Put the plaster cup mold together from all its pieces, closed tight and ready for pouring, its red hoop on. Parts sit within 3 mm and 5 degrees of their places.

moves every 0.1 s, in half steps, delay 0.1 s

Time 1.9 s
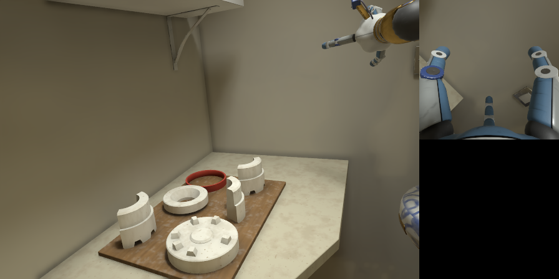C515 R601496457506509599600492495142t500418647i571541647m429541647e675464384

hold
B503502503
B512509510
B524517520
B533524528
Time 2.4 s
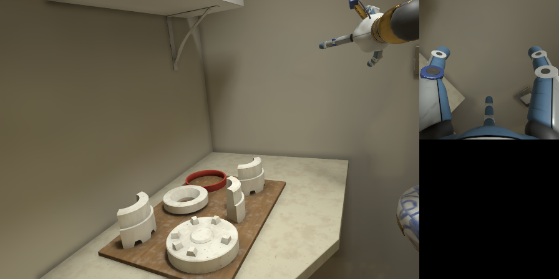C515 R594496454503509600600492498142t500418647i571541647m429541647e669464383

B539528533
B540529534
B536526532
B529521526
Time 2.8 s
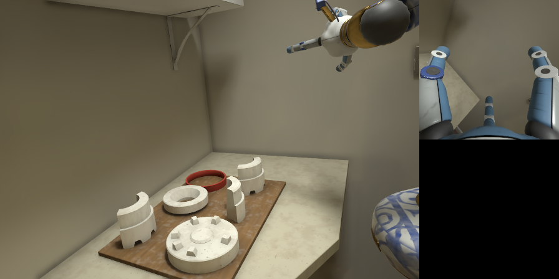C515 R567496442494509599599492507142t500418647i571541647m429541647e650464379

B519514517
hold
hold
hold
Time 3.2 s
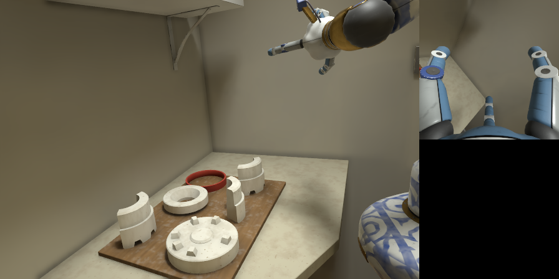C515 R560496437491509599599492510142t500418647i571541647m429541647e644464377

hold
hold
hold
hold
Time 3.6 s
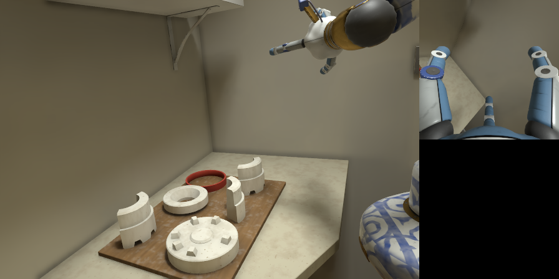C515 R560496438491509599599492510142t500418647i571541647m429541647e644464377

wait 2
R496500501501498499500
R484498506502494496500
R470496511500488492500
R454496517502480487500
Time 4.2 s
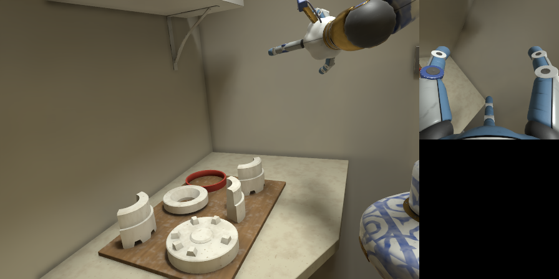C515 R559496438489508599599490512142t500418647i571541647m429541647e643464377

R441496521505474482500e489496494
R429496523509468474500e485494492
R419496524512462468500e485494495
R412500525513456461500e483494496
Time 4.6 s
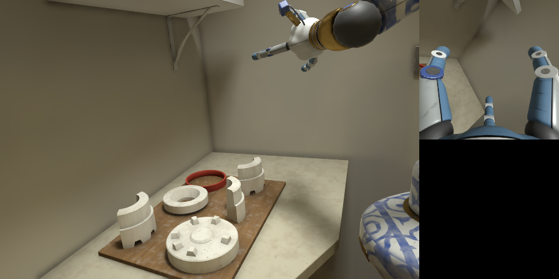C515 R546495442473508596593477528142t500418647i571541647m429541647e640462377

R408508520515452454500e479494497
R406518515520446444500e477494499
R405530505531440429500e470494500
R403538490547432415500e463492501
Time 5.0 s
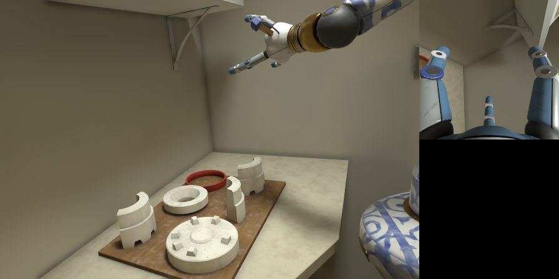C515 R526497446446512583566445551142t500418647i571541647m429541647e635461376

R401548473564422400500
R409560461578416392500
R429572459585414394500
R451582463588412397500
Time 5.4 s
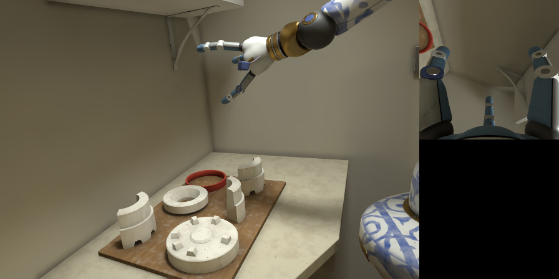C515 R503510440421533551475406522142t500418647i571541647m429541647e622458378

R473590473586410399500e442496517
R494594484583408401500
R512590492577406407500
R527584506570408410500
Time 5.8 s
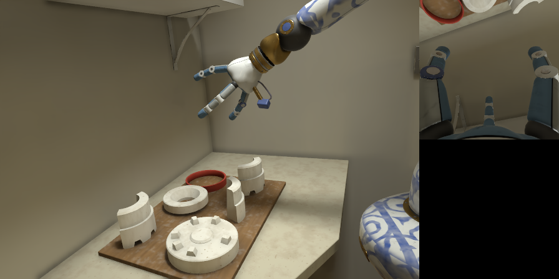C515 R499528435427561531433447447142t500418647i571541647m429541647e612458380

R537574518561410416500
R544564525553412421500
R546552531544418426500
R548540535538424431500
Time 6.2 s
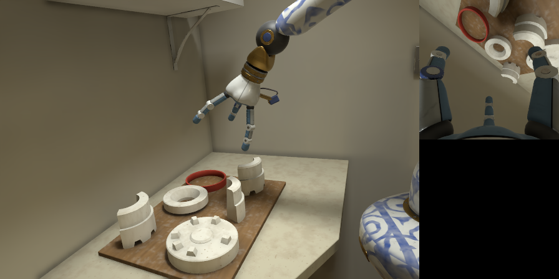C515 R508546438460588524486520403142t500418647i571541647m429541647e599459385

R547530538529434436500e466510522
R546520537522442443500
R541512533517452450500
R532508527514460458500
